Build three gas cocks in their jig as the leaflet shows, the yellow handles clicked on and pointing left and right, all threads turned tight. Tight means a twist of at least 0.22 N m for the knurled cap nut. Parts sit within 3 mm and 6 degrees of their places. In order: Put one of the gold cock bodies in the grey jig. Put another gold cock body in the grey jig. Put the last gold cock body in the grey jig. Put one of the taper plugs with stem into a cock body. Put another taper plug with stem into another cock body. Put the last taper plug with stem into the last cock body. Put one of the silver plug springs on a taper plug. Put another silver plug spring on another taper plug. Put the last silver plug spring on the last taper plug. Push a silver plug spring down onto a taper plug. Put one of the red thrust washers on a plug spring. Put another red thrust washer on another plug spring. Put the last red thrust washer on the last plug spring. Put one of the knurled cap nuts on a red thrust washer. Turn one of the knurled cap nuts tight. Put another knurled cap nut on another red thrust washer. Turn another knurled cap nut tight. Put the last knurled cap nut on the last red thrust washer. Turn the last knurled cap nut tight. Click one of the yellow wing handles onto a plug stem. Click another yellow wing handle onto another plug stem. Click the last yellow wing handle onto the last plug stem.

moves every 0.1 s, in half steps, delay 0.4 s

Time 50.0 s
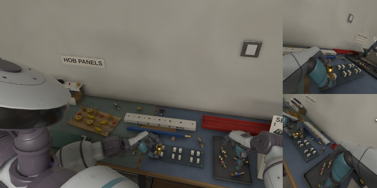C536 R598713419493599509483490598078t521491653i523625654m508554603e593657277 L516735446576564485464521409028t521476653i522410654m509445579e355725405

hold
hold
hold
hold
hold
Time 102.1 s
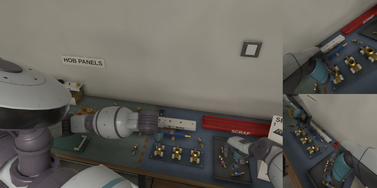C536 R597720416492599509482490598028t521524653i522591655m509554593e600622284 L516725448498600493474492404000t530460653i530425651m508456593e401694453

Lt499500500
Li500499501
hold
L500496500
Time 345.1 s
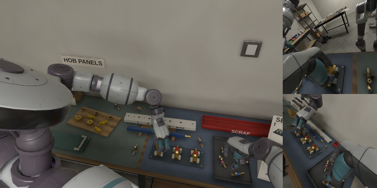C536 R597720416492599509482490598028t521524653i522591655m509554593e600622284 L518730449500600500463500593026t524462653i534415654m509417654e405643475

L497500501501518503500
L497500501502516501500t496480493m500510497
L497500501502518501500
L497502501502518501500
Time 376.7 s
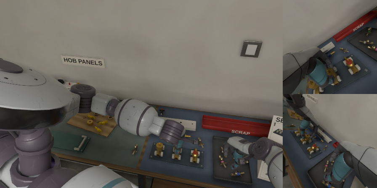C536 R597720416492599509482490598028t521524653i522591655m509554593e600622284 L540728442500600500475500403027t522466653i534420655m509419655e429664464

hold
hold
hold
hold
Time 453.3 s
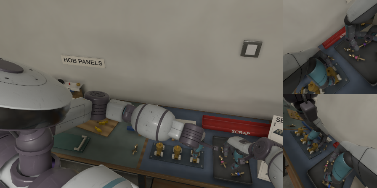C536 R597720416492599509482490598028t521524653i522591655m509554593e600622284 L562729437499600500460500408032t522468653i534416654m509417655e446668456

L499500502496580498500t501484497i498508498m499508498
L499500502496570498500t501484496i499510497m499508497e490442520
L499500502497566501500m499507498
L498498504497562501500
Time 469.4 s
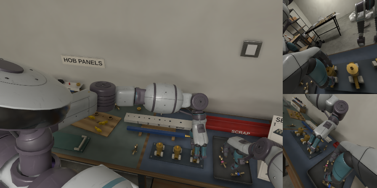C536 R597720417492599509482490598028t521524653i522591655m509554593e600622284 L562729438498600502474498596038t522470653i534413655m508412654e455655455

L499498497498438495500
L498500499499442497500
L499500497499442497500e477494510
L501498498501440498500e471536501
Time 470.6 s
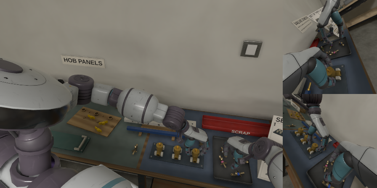C536 R597720417492599509482490598028t521524653i522591655m509554593e600622284 L561729437499600500403499477040t522472653i534412655m509412654e428654468

L502500496502406501500
L501500498503434503500
L499502497503468503500
hold
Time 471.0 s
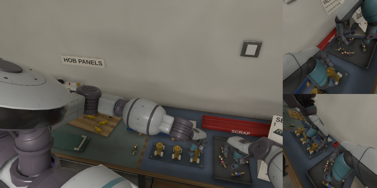C536 R597720417492599509482490598028t521524653i522591655m509554593e600622284 L562729437501600499440500420040t522472653i534412655m509412654e436664462

hold
hold
Lt500496500i500504500m500503500
L502500501500504500500t500495500i500506500m500505500
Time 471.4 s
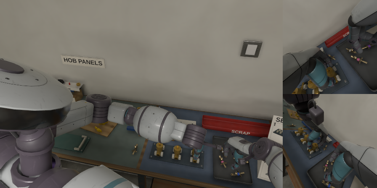C536 R597720416492599509482490598028t521524653i522591655m509554593e600622284 L562729437500600500475500403040t522472653i534412655m509412654e448670453

L500500500500514500500m500505500e491486511
L499500502499530502500t499496500i500506500m500505500
L497500501499564502500t499496500i500501500m500499500
L496502500499598502500t500498499i499502499m500501499e422464554
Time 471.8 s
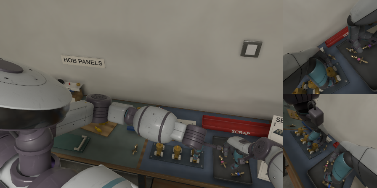C536 R597720416492599509482490598028t521524653i522591655m509554593e600622284 L562729437500600500474500403037t522471653i534414655m509413654e448670453

L495500502500610500500t501492498i499504499m500504499
L497500503498608499500t501487497i499509498m500508498e429450547
L497500503496594498500t500485496m500508497
L497500503496580500500t500485496i499510497m500508497
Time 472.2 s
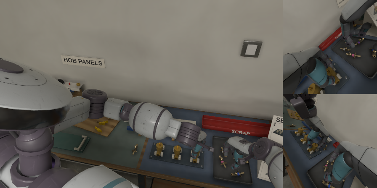C536 R597720416492599509482490598028t521524653i522591655m509554593e600622284 L562729437499600501444500417030t522467654i534418655m509416655e443667457

L497502501496572500500i498510497m500508497e490444520
L499500502497568501500
L498500504497564501500
L498500504497560501500
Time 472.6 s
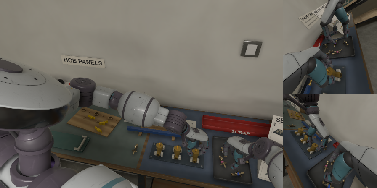C536 R597720417492599509482490598028t521524653i522591655m509554593e600622284 L561729437499600502403499474027t522465653i534418655m509418654e430657467

L498500504498558499500
L498500504497558501500
L499500502499562502500e524548478
L499500502499568502500
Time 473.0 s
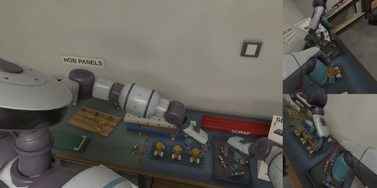C536 R597720416492599509482490598028t521524653i522591655m509554593e600622284 L561729437499600501402499522027t522465653i534419655m509418654e430647469

L499502502499572502500
L499502502498578504500
L501502503500588504500
L501502503501600503500
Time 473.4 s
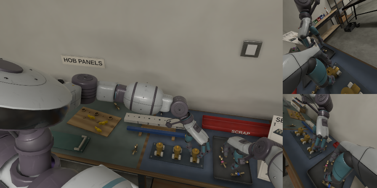C536 R597720416492599509482490598028t521524653i522591655m509554593e600622284 L561729438500600501421499561027t522465653i534419655m509418654e433652467

L501502503501610503500e626478431
L502500501503610503500
L502500501503598503500
L502500501503572503500
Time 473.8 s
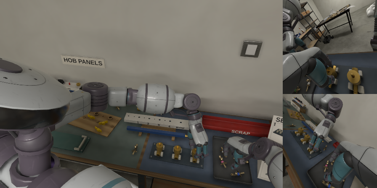C536 R597720416492599509482490598028t521524653i522591655m509554593e600622284 L561729438500600500469500595027t521465653i534419655m509418654e446658459

L499500502505538504500t503485496i499509498
hold
hold
L499500502
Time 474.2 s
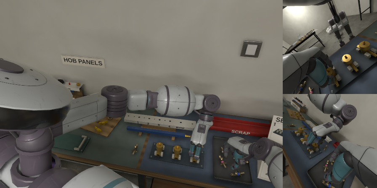C536 R597720416492599509482490598028t521524653i522591655m509554593e600622284 L562729438501600498540501592027t521466653i534419654m509418654e469654445

Lt502486497i499508498m499507498
Lt501494499i499503499m500503499
L499500502500496500500t500501500i499500500m501500500
L499500502500486500500i500499500m500499500
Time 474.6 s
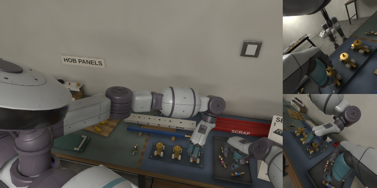C536 R597720416492599509482490598028t521524653i522591655m509554593e600622284 L562729438500600500549500587027t522466653i534419655m509418654e474653441

L499500502500474500500t500501500i500499500m500499500e478500521
L499502502501442498500i500499500m500499500
L497502501501408498500t500502500i500497500m500498500e403520573
L495502502499390497500t500504500i500496500m500496500
L495498502499388497500i500496500m500496500e371520577
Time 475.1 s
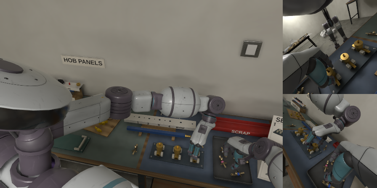C536 R597720416492599509482490598028t521524653i522591655m509554593e600622284 L562729438500600500546500589030t521468653i534418655m509417654e474653441

L496498498498396495500t501502500i500498500
L500496496498406495500e398496553
L502496496498414495500e419472545
L501498498498422495500m500501500
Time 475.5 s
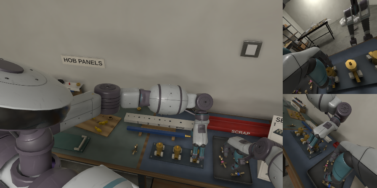C536 R597720417492599509482490598028t521524653i522591655m509554593e600622284 L562730438498600502492498600035t521469653i534415655m509414654e457656453

L499500497498432495500i500499500
L497500497500438496500
L500496496500438496500e471488514
L500498496499438497500e476508505
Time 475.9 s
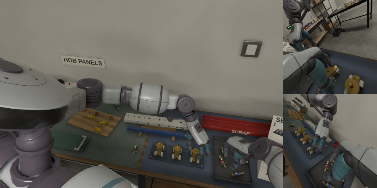C536 R597719416492599509482490598028t521524653i522591655m509554593e600622284 L561729438498600501430498571039t522471653i534413655m509411654e438654465

L500502496499440497500
L503498499501440498500
L501500498501438498500
L502498496501430498500
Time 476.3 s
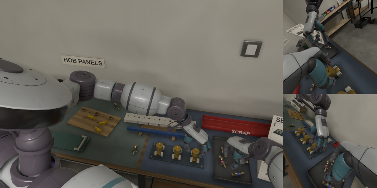C536 R597719417492599509482490598028t521524653i522591655m509554593e600622284 L561729438499600501405499532039t522471653i534412655m509412654e430649469

L502500496501420498500e523542481
L503500497503412499500
L503500497503400499500e562544459
L503498497503392499500
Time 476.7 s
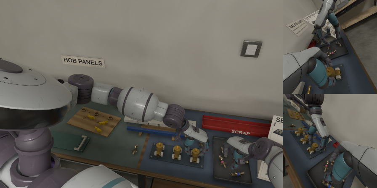C536 R597720416492599509482490598028t521524653i522591655m509554593e600622284 L561729437499600500401499488039t522471653i534412655m509412654e428654468

L503498497504400500500e584536444
L502502494504420502500
L502498496503456503500
L499500497501484503500
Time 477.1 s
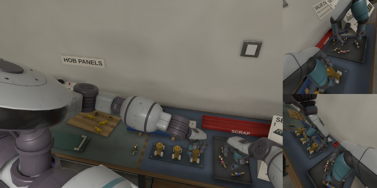C536 R597720416492599509482490598028t521524653i522591655m509554593e600622284 L561730437500600499427499432039t522471653i534412655m509412654e435664463

hold
hold
L500502500502502501500t500498500i500503500m500502500
L502502501502506501500t500496500i500506500m500505500
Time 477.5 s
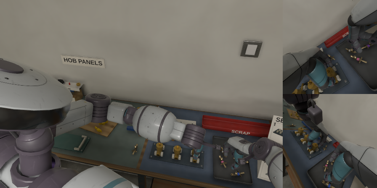C536 R597720416492599509482490598028t521524653i522591655m509554593e600622284 L562729437500600500474500403039t522471653i534412655m509412654e448670453

L500500500500514500500i500506500
L500498500500530500500t499496500i500506500m500505500e476484521
L497500501499562502500t499497500i500506500m500499500
L497502501499592502500t500501500i500502500m500501500e427460552
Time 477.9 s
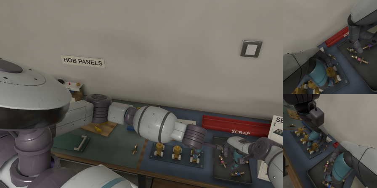C536 R597720417492599509482490598028t521524653i522591655m509554593e600622284 L561729437500600500475500403039t522471653i534412655m509413654e448670453

L495502502497606501500t500493498i499504498m500504498
L495500502497608501500t501483496i498509497m500509497e428452548
L497502501496596498500t502477493i498513496m499511496
L497502501496584498500e467452528
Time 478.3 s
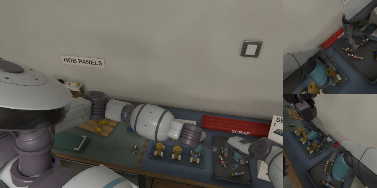C536 R597720416492599509482490598028t521524653i522591655m509554593e600622284 L562729437499600501453501412030t522468653i534419655m509417655e443667457

L497502501496576500500i498514496m499511497e487438521
L497500503497568501500
L498500504497562501500
L498502504497560501500
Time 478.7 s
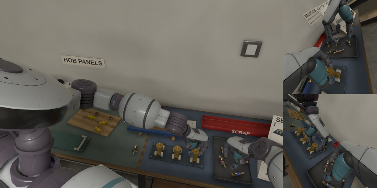C536 R597720416492599509482490598028t521524653i522591655m509554593e600622284 L561729437499600502406499466027t522466653i534419655m509418654e430658466

L498502504497560501500
L498502504499560502500
L499500502499562502500e524548479
L498500504499564502500
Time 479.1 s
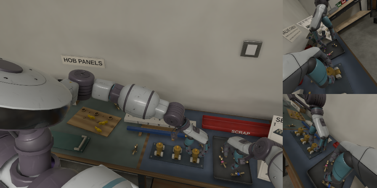C536 R597720416492599509482490598028t521524653i522591655m509554593e600622284 L561729437499600501401499516026t522465652i534419655m508419654e430648469

L499502502498572504500
L499502502498582504500
L499502502500592504500
L499502502500602504500
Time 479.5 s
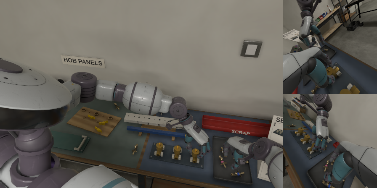C536 R597720416492599509482490598028t521524653i522591655m509554593e600622284 L561729438500600501417499556026t522465652i534419655m508419654e433652467

L501502503500606504500e621478431
L502500501501594503500
L502500501503578503500
L499500502505564504500
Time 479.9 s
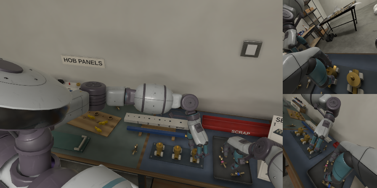C536 R597720416492599509482490598028t521524653i522591655m509554593e600622284 L561729438501600500461500592026t522465652i534419655m508419654e446658459

L499500502503550503500
L499500502504528502500
L499500502504510502500
L499500502
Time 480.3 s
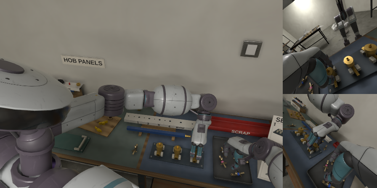C536 R597720416492599509482490598028t521524653i522591655m509554593e600622284 L562729438501600499527501596026t521465652i534419655m508419654e467655447

hold
L500500500500500500500
hold
hold
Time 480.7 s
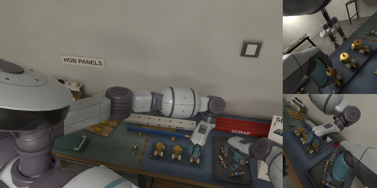C536 R597720416492599509482490598028t521524653i522591655m509554593e600622284 L562729438500600500549500587026t521465652i534419655m508419654e474653441

hold
L500500500500500500500
hold
hold
hold
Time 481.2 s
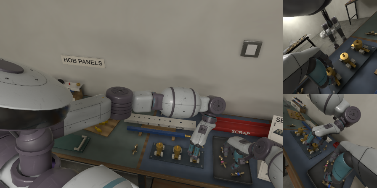C536 R597720416492599509482490598028t521524653i522591655m509554593e600622284 L562729438499600500549501587026t521465652i534419655m508419654e475653441

L499500502502498501500t502481495i498512497m500509497
L499500502503494499500t501491499i499505499m500504499
L499500502503486499500t500501500i500499500m500501500
L499500502500470500500m500499500
L498502504500436500500i500499500
L497502503501402498500t501500500i500499500m500499500e394526575
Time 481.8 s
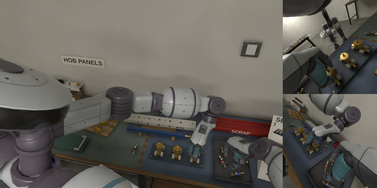C536 R597720416492599509482490598028t521524653i522591655m509554593e600622284 L562730438499600500549501587026t521465652i534419655m508419654e475653440

L495502502500388496500t501502500i500498500m500498500
L495498502498388495500t501504500i500495500m500496500e369520576
L498498499498398495500m500497499
L501496498498408495500t500501500m500498499e403494551
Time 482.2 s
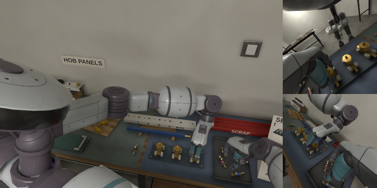C536 R597720416492599509482490598028t521524653i522591655m509554593e600622284 L562729438499600501527499596030t521468653i534418655m508417655e468655445

L502498496498416495500i500500499e422476544
L499500497498424495500t500499500i500499500
L497500497498432495500t500501500
L497500497500438496500m501500500e462496515
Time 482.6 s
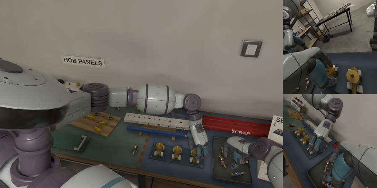C536 R596720417492599509482490598028t521524653i522591655m509554593e600622284 L561730438498600502452497588038t521471653i534413655m508412655e444659460

L499498497499438497500i499500500e469510507
L501498498499438497500
L501500498501438498500
L501500498501438498500
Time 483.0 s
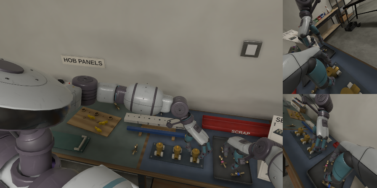C536 R597720416492599509482490598028t521524653i522591655m509554593e600622284 L561730438499600501413498549038t521470653i534412655m508412654e432654467

L503498499502432496500
L503498499502424496500
L503500497501416498500e530544474
L503500497503404499500
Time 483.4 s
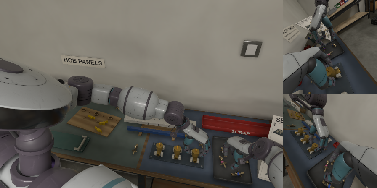C536 R597720416492599509482490598028t521524653i522591655m509554593e600622284 L561730437499600500400499507039t521471653i533412655m509412654e427656468

L505498498503392499500e576544451
L504500495503394499500
L503498497504406502500e581532445
L502500496504436502500
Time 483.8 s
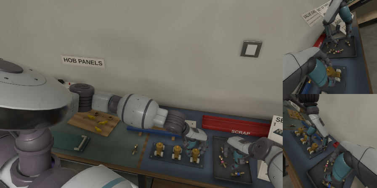C536 R597720417492599509482490598028t521524653i522591655m509554593e600622284 L561730437500600499410499456039t521471653i533412655m509412654e429664464

L501498498
hold
L497500501501500503500
hold
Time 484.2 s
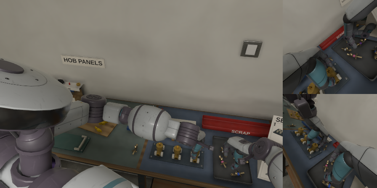C536 R597720416492599509482490598028t521524653i522591655m509554593e600622284 L562730437500600499462499407039t521471653i533412655m509412654e444673454

Lt500501501i500501500
Lt500498501i500505500m500503501
L500500500500502500500t500496501i500506500m500504501
L500500500500510500500t500495500i500506500m500505500
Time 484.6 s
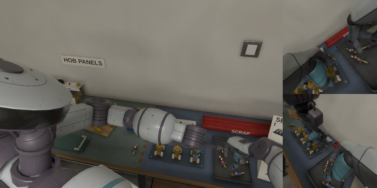C536 R597719417492599509482490598028t521524653i522591655m509554593e600622284 L562729437500600500474500403039t521471653i533412655m509412654e447674452

L500500500500520500500t500494500i500503500m500506500
L498500499500532500500t500494500i500500499m500501500
L498500499500542500500t500499499i500502499m500501499e462480530
L497500501498548499500t500491497i500507498m500504498
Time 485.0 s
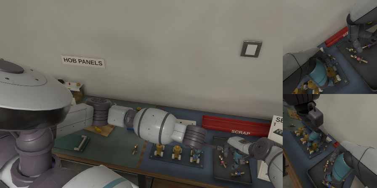C536 R597720416492599509482490598028t521524653i522591655m509554593e600622284 L562730437499600500474500404035t521470654i533416655m509414655e448674452

L499500502498550499500t501483495i499512498m499509497
L499500502498552499500t501477493i498513497m499511496
L499500502498552499500e461476527
L499500502498550499500t501477493i498513496m500510496
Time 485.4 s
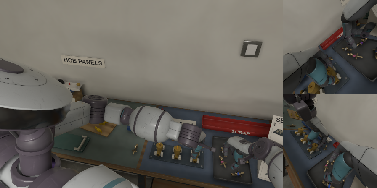C536 R597720416492599509482490598028t521524653i522591655m509554593e600622284 L562730437499600501454501411030t522466654i534417655m509417655e443671456

L497500501500550500500
L497500501500550500500
L499500502498552499500e476472521
L499500502497552501500
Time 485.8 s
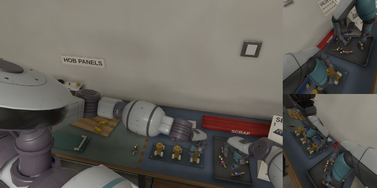C536 R597720416492599509482490598028t521524653i522591655m509554593e600622284 L562730437499600501425500434026t522465653i533419655m508419654e434667461

L499500502497550501500
L499500502497550501500
L497502501497550501500
L497502503499550502500
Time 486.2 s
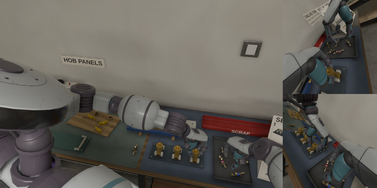C536 R597720416492599509482490598028t521524653i522591655m509554593e600622284 L561730437500600501406500465026t522465653i534419654m509419654e429662465

L498500504500550500500
L498502504500552500500
L498502504499552502500
L499502502499550502500
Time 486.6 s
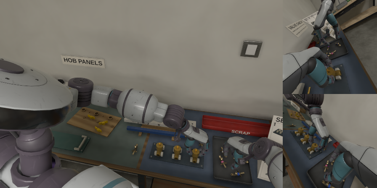C536 R597720416492599509482490598028t521524653i522591655m509554593e600622284 L561730437500600501400500500026t522465653i534419654m509419654e427657468

L499502502499550502500e524510488
L497502501499552502500
L497502501498552504500
L497502501498544504500t497478493m500509497
